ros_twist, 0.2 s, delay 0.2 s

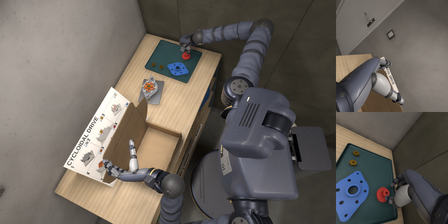R 275 -708 82, 2 -3 -100, 64 -77 3, 17, tips 15 24 125, 15 69 125, 7 44 74, -10 40 66, -21 39 59. L 491 7 448, 54 -84 -5, -80 -53 27, 96, tips 15 12 123, 21 -106 124, 4 -106 125, -13 -107 122, -28 -104 102. Base. Camera 232 179 1198, 11 -39 -91, -99 -3 -11

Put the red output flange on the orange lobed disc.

right_twist: {linear: {x: 0.000, y: 0.000, z: 0.000}, angular: {x: 0.00, y: 0.00, z: 0.00}}
right_gripper: {position: 0.017}
right_thumb: {thumb_x: 0.000, thumb_y: 0.000, thumb_z: 0.000}
right_index: {index_x: 0.000, index_y: 0.000, index_z: 0.000}
right_middle: {middle_x: 0.000, middle_y: 0.000, middle_z: 0.000}
right_ring: {ring_x: 0.000, ring_y: 0.000, ring_z: 0.000}
right_little: {little_x: 0.000, little_y: 0.000, little_z: 0.000}
left_twist: {linear: {x: 0.000, y: 0.000, z: 0.000}, angular: {x: 0.00, y: 0.00, z: 0.00}}
left_gripper: {position: 0.096}
left_thumb: {thumb_x: 0.000, thumb_y: 0.000, thumb_z: 0.000}
left_index: {index_x: 0.000, index_y: 0.000, index_z: 0.000}
left_middle: {middle_x: 0.000, middle_y: 0.000, middle_z: 0.000}
left_ring: {ring_x: 0.000, ring_y: 0.000, ring_z: 0.000}
left_little: {little_x: 0.000, little_y: 0.000, little_z: 0.000}
cmd_vel: {linear: {x: 0.000, y: 0.000}, angular: {z: 0.00}}
